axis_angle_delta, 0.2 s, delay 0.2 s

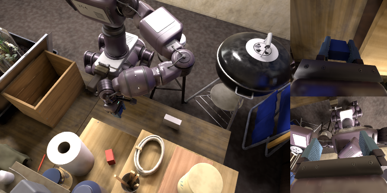R 381 74 634, 0 0 -100, 0 -100 0, 94. L 603 362 124, 0 27 -96, 100 3 0, 39. Camera 948 637 995, -47 -19 -86, -42 91 2

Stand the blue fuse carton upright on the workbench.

right position: 0.1 0.0 0.0
left position: -7.1 -3.5 -5.3; rotation: -0.01 0.05 -1.00 1.8; gripper: 3.0
